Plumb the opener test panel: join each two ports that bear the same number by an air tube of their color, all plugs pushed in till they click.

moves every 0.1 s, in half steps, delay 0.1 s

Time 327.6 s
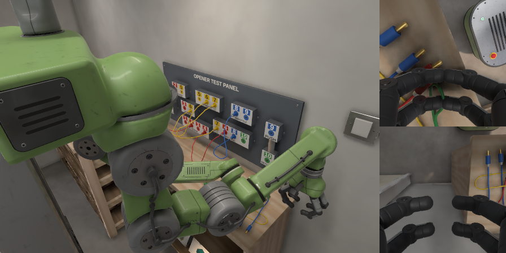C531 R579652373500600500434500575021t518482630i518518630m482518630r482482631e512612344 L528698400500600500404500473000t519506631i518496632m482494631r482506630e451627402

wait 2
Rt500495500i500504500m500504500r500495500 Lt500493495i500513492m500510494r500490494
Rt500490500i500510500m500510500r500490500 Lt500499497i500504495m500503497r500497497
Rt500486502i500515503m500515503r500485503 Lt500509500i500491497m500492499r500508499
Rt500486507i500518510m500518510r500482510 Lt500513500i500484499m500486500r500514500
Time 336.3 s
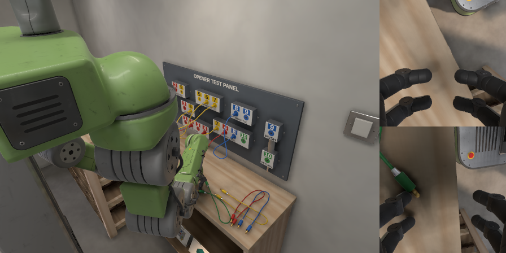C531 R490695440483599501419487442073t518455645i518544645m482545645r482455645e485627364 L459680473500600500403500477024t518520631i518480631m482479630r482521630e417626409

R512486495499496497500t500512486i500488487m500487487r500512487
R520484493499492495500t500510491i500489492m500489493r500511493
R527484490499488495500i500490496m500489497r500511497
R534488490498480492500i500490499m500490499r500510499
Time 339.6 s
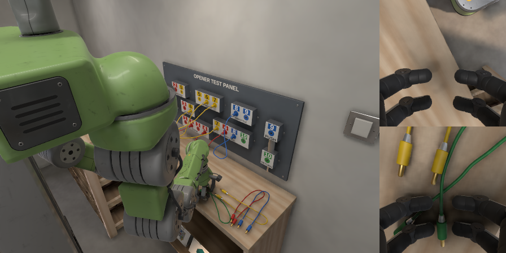C531 R509701437513599501452507413021t518482631i518518630m482519630r482482630e484627361 L459680473500600500403500477024t518520631i518480631m482479630r482521630e417626409

R502500497t500503500i500498500m500497500r500502500
R503500495t500505500i500495500m500495500r500504500
Rt500505500r500504500
Rt500504500i500495500m500495500r500505500
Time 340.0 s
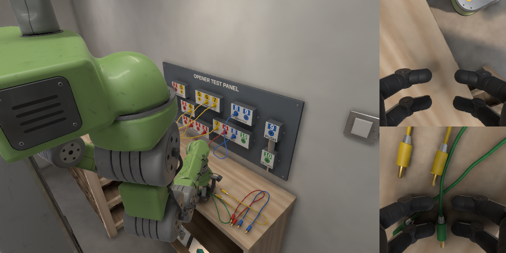C531 R509701436513599501452507412017t518484631i518517630m482517630r482483630e484627361 L459680473500600500403500477024t518520631i518480631m482479630r482521630e417626409

Rt500503500i500495500m500495500r500505500
Rt500503500i500495500m500495500r500505500
Rt500503500i500495500m500501500r500499500
Rt500504500i500495501m500501500
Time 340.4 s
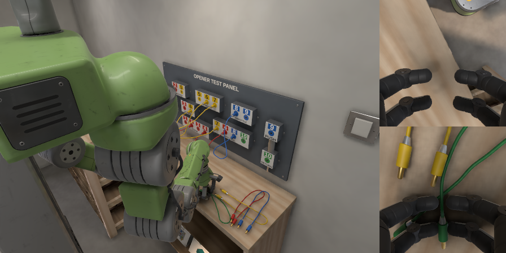C531 R509701436513599501452507413006t518489631i518511630m482512631r482487631e484627361 L459680473500600500403500477024t518520631i518480631m482479630r482521630e417626409

Rt500504499i500495500
Rt500504500i500496500
Rt500504500i500494500
Rt500504500
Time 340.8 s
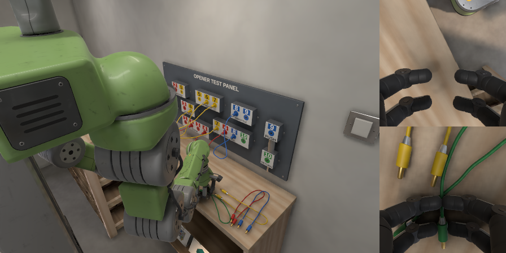C531 R509701436513599501452507413000t518492631i518507631m482513631r482486631e485627361 L459680473500600500403500477024t518520631i518480631m482479630r482521630e417626409

Rt500500499i500496499m500499500
Rt500505496i500492494m500493497r500507497
R501500498t500509493i500487490m500487493r500513493
Rt500512491i500483487m500484490r500516490
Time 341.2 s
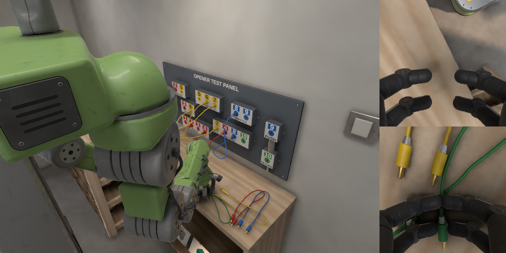C531 R509701436513599501452507413000t518492632i518505632m482512631r482486630e484627361 L459680473500600500403500477024t518520631i518480631m482479630r482521630e417626409

Rt500512492m500485491r500515491
hold
R499496497m500486492r500514492 L500498496
R499486497 L509500489
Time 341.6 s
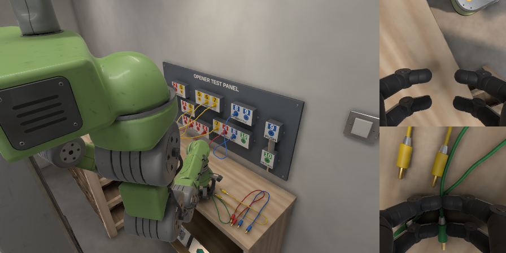C531 R509701436513599501452507413000t518493632i518506632m482510629r482488629e485627361 L459680473500600500403500477024t518520631i518480631m482479630r482521630e417626409

R503470495 L522500478
R514446485500506500500 L540502463
R524426470502516501500 L556504449501498498500
R539426449501544503500 L571506439500498496500
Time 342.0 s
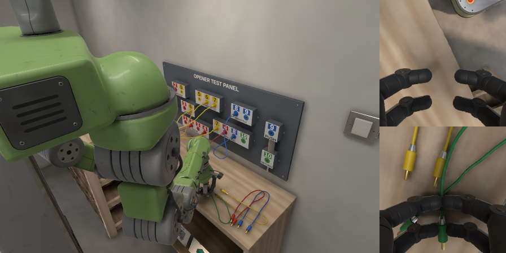C531 R511694435513599501451507413000t518493632i518506632m482510629r482488629e485627360 L464681469500600500403500477024t518520631i518480631m482479630r482521630e417627409

R555434430500572507500 L581510434501498494500
R570452432502592508500 L589512436501498494500
R581468441502602508500 L593514437501498494500
R592484459502606508500 L595516442500498493500
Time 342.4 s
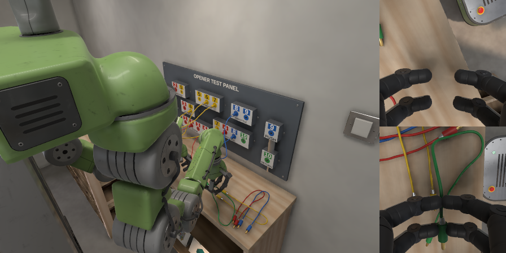C531 R522681423508600498416506446000t518493632i518506632m482510629r482488629e487625353 L481683456503600501403503475024t518520631i518480631m482479630r482521630e419629408

R595496477503606506500 L592516450500498493500
R589502490505600503500 L587516459501498494500
R579504496506588501500 L576514466501500494500
R558504500504558500500 L555510477
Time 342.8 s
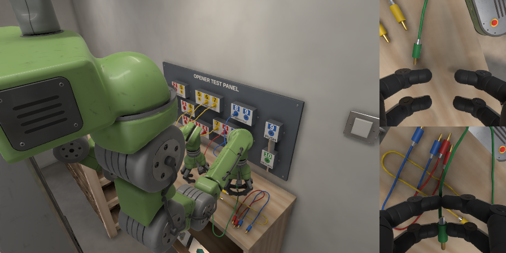C531 R539679417501600497401501512000t518493632i518506632m482510629r482488629e496625356 L499686446506600502404506474024t518520631i518480631m482479630r482521630e428630410

R535502500503530499500 L533506487
R513500501501512498500 L515504495499498497500
hold
hold
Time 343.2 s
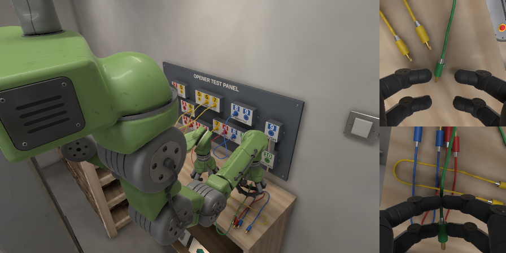C531 R551680417500600500412500548000t518493632i518506632m482510629r482488629e502624358 L510689441508600502404508474024t518520631i518480631m482479630r482521630e433630411

hold
hold
hold
hold
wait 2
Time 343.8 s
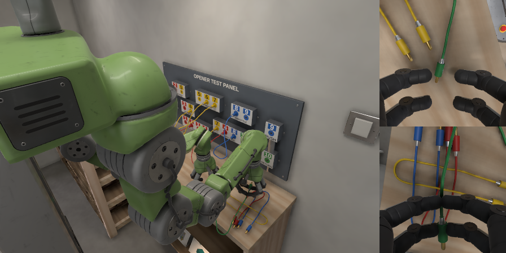C531 R551680417500600500412500548000t518493632i518506632m482510629r482488629e501624358 L510689442508600502404509473024t518520631i518480631m482479630r482521630e433630411

L499502495501510503500t500497500i500501500m500501500r500499500
L500508488499520506500t500495498i500505498m500505498r500496498
L504516481498526511500t500498500i500501500m500501500r500499500
L507524476498530511500t500497499i500504498m500504499r500496499
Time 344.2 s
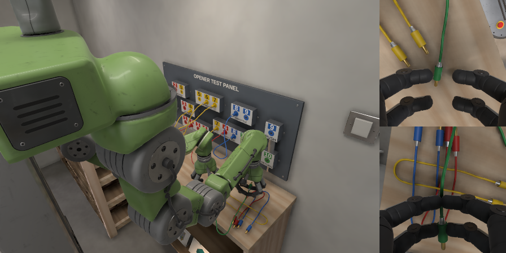C531 R550680417500600500412500548000t518493632i518506632m482510629r482488629e501624358 L510690440505600501402505483019t518517630i518482630m482482630r482519629e434630412

L506534478498522508500t500502501i500499501m500500501r500500501
L504536481r500500501
L502528489500502500500m500499501
L498516496
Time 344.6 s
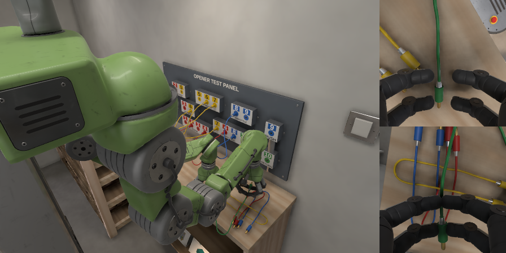C531 R551680417500600500412500548000t518493632i518506632m482510629r482488629e501624358 L512698436500600500400500495020t518518631i518482630m482482630r482518630e438630412

L491508499
L487504499
L485504498
L484506500
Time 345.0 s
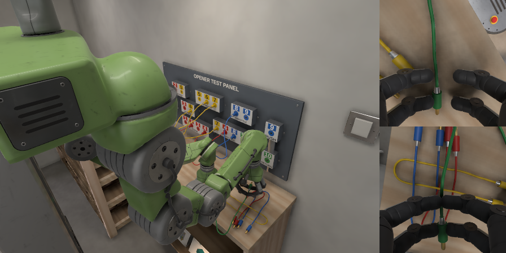C531 R550680417500600500412500548000t518493632i518506632m482510629r482488629e501624358 L510700436500600500400500496021t518519631i518482631m482482630r482518630e437631411

L484506500
L485508498
L483506497
L485502498
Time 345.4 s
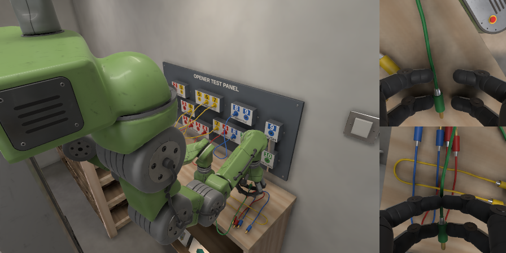C531 R550680417500600500412500548000t518493632i518506632m482510629r482488629e501624358 L507701435500600500400500496021t518519631i518482631m482482631r482518630e434632411

L489500498
hold
L498500499
hold
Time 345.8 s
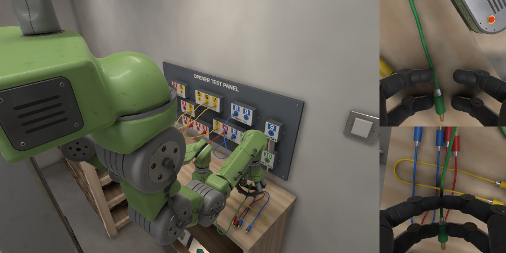C531 R550680417500600500412500548000t518493632i518506632m482510629r482488629e501624358 L505702435501600500400500496021t518519631i518482631m482482631r482518630e432632410

hold
L499500497500490500500t500496500i500503500m500503500r500498500
L501498494500482500500t500494500i500505500m500505500r500495500
L500498496500486500500i500505500
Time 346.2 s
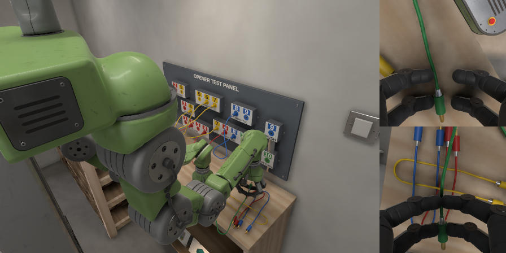C531 R550680417500600500412500548000t518493632i518506632m482510629r482488629e501624358 L505702435500600500400500493020t518518631i518482631m482482631r482518630e432632410

Lt500496500i500505500m500505500r500495500
L498500499t500497500i500505500m500505500r500495500
Lt500497500i500505500m500501500r500498500
Lt500497500i500505500r500501500
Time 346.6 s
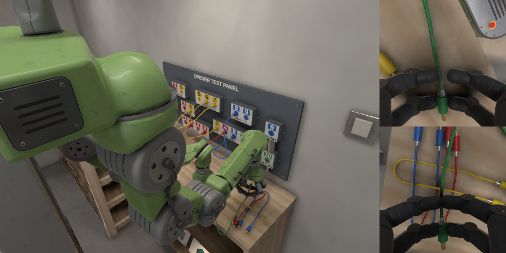C531 R550680417500600500412500548000t518493632i518506632m482510629r482488629e501624358 L506702435500600500401500487006t518511631i518489631m482487631r482513631e432632410

L498500499t500496500i500505500
Lt500496500i500505500
Lt500496500i500505500
Lt500496500i500506500
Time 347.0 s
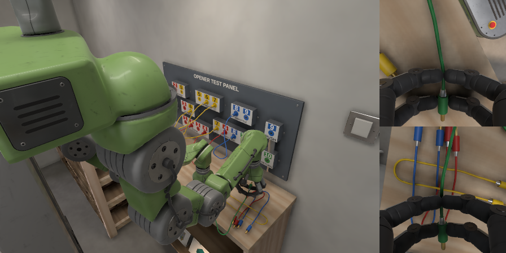C531 R550680417500600500412500548000t518493632i518506632m482510629r482488629e501624358 L506702435500600500401500487000t519508631i518493631m482487631r482514631e433632410

Lt500500499i500502499m500501500r500499500
Lt500495496i500508495m500507497r500493497
Lt500491493i500513491m500513493r500487493
Lt500488492i500517488m500516490r500484490
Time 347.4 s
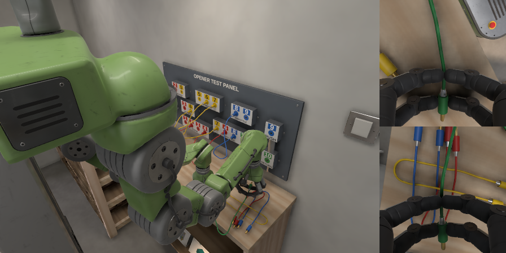C531 R550680417500600500412500548000t518493632i518506632m482510629r482488629e501624358 L506702435500600499401500487000t518508632i518494631m482488631r482513630e433632410

Lr500485491
hold
Lt500489492
R498496499 L498496499
R497484498503504499500 L498484499502504501500
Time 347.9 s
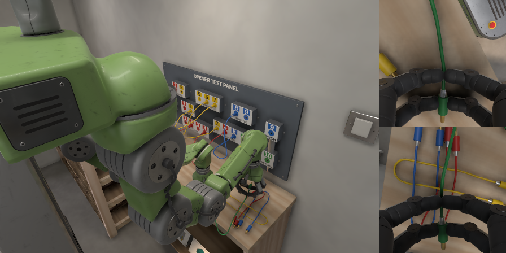C531 R550680417500600500412500548000t518493632i518506632m482510629r482488629e501624358 L506702435500600499401500487000t518508631i518494631m482489630r482512629e433632410

R493466496504510498500 L498466499503512499500
R490436494508518495500 L494434499505536499500
R487408495509524493500 L490404497510562499500
R488386500510528492500 L487384495513582498500
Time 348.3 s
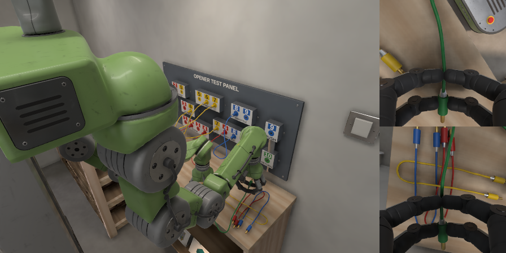C531 R550673417502600503416500554000t518493632i518506632m482510629r482488629e500624356 L505694435501600501400501499000t518508631i518494631m482489630r482512629e431631409

R496390511510528492500 L487376495513590498500
R521450540510526492500 L490380497511586497500
R546520567507524492500 L495394497509574496500
R553562571505518496500 L498426499505548499500
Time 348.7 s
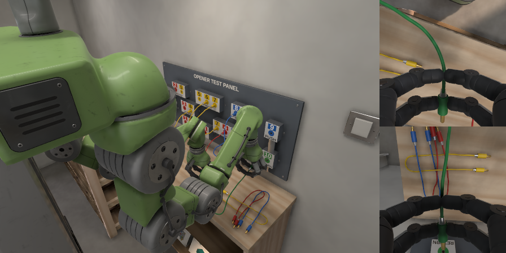C531 R550654420510599510429500570000t518493632i518506632m482510629r482488629e500620358 L503669434507599509419501558000t519508631i518494631m482489630r482512629e427625407

R546572560505512496500 L501452498503524499500
R531558537 L501476498500508500500
R517534519 L498490496
R506514506
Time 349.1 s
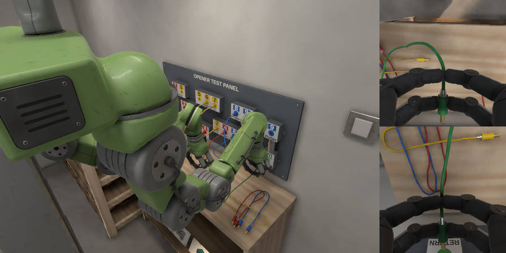C531 R560667433513599510436501577000t518493632i518506632m482510629r482488629e506621366 L503657434511599509434500575000t519508631i518494631m482489630r482512629e426620407

Re503490502 Le500486500
R498500499
hold
hold
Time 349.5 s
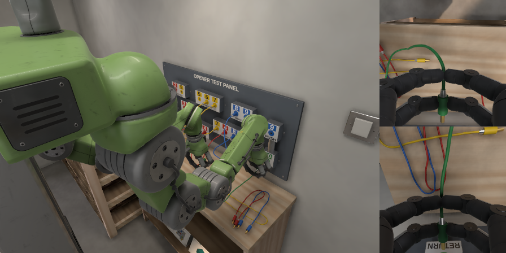C531 R561669434514598511436500577000t518493632i518506632m482510629r482488629e506620367 L503657434510599509434500575000t519508631i518494631m482489630r482512629e426618407

hold
hold
R500498500
R512498507
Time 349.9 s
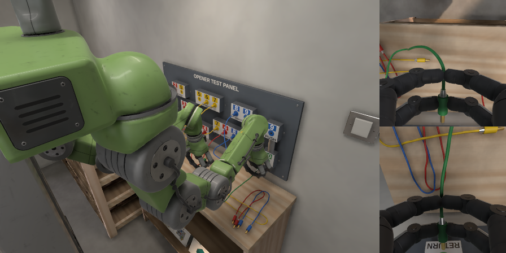C531 R561669434514598511436500577000t518493632i518506632m482510629r482488629e506620367 L503657434510599509434500575000t519508631i518494631m482489630r482512629e426618407

R521498515
R522498518
R517498515
R513496510
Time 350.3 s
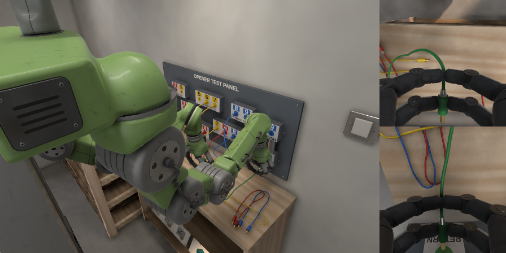C531 R565669437514598511436500577000t518493632i518506632m482510629r482488629e509618370 L503657434511599509434500575000t519508631i518494631m482489630r482512629e426619407

R509496508
R506496506
R504494505
R503488502
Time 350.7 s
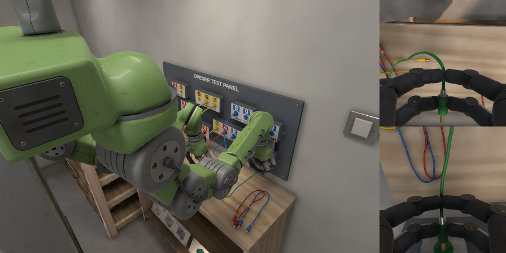C531 R568669439514598511436500577000t518493632i518506632m482510629r482488629e511616372 L503657434511599509434500575000t519508631i518494631m482489630r482512629e426619407

R503482502
R506478506
R508476507
R508480507
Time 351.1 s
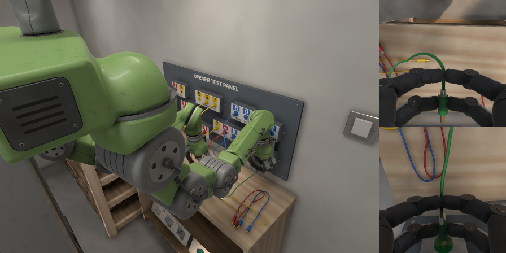C531 R568667439513599511436500577000t518493632i518506632m482510630r482488630e512615373 L503657434511599509434500575000t519508631i518494631m482489630r482512629e426619407

Rr500515492
R507492504
R505498503r500515491
R503500502
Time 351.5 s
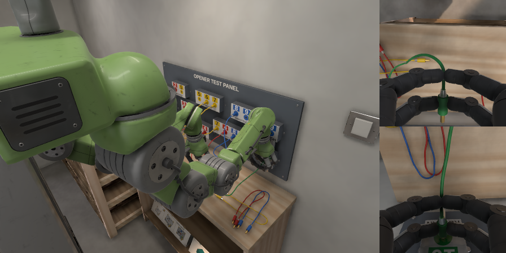C531 R568666440513599511436500577000t518493632i518506632m482511631r482488630e513614373 L503657434511599509434500575000t519508631i518494631m482489630r482512629e426618407

R502498501
hold
hold
R502498501500498500500t500518487i500475479m500477483r500523484
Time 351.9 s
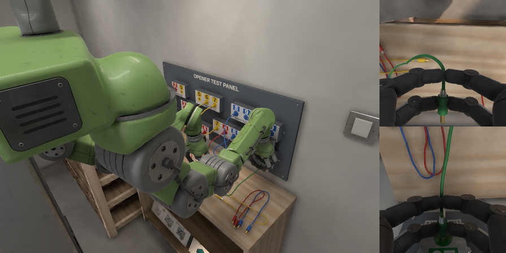C531 R569666440514598511436500577000t518493632i518506632m482511631r482488630e513614373 L503657434511599509434500575000t519508631i518494631m482489630r482512629e426618407

R503498499499498502500t500524478i500466465m500468471r500532472
Rt500525477i500466463m500467469r500533470
Ri500465463
R507496504
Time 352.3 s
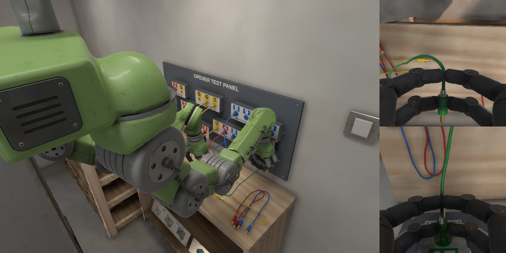C531 R569666440513599511435500576000t518494632i518506632m482511630r482488630e513613373 L503657434511599509434500575000t519508631i518494631m482489630r482512629e426619407

R511494509
R514492511m500466469r500534470
R516492512
R518492513
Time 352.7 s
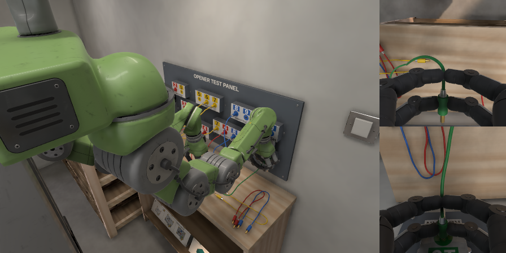C531 R569666440512599510435500576000t518494632i518506632m482511630r482488630e514612374 L502657433511599509434500575000t519508631i518494631m482489630r482512629e426619407

R519490516
Rt500525476
hold
hold
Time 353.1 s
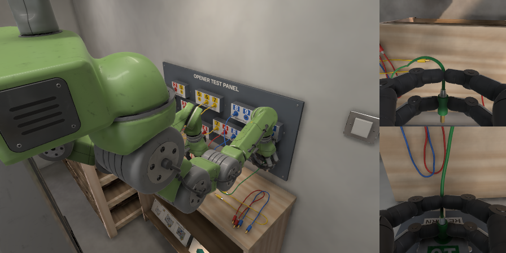C531 R570666441512599510436500576000t518494632i518506632m482510630r482489630e515611375 L503657434511599509434500575000t519508631i518494631m482489630r482512629e426619407

hold
hold
R505492503t500523478i500466466m500469472r500532473
R498496499t500512488i500480481m500480485r500520485
Rt500496496i500501495m500498497r500502497
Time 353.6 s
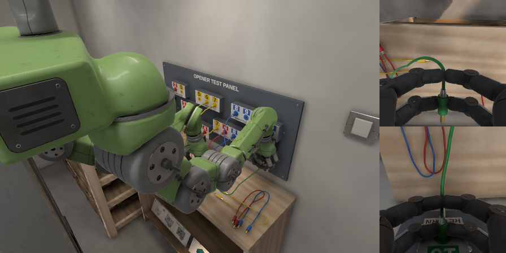C531 R570666441512599510435500576000t518494632i518506632m482510630r482489630e515612375 L503657434511599509434500575000t519508631i518494631m482489630r482512629e426619407

R497496498t500489499i500512498m500508500r500494500
R496486495t500488500i500514500m500509501r500493501
R493476491i500513502m500509502r500493502 L499498497
R490462473t500497501i500505501m500504501r500496501 L505498491
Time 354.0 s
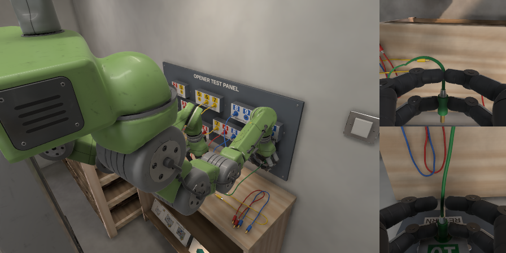C531 R570665441513599511435500576013t518485630i518513630m482515630r482485630e514613374 L503657434510599509434500575000t519508631i518494631m482489630r482512629e426619407

R486452452m500501500r500499500 L514498480
R491462429t500501500i500499500m500499500r500501500 L532498465502500501500
R498476413497498501500 L548500454505500503500
R509492406m500499500 L562500450509500505500
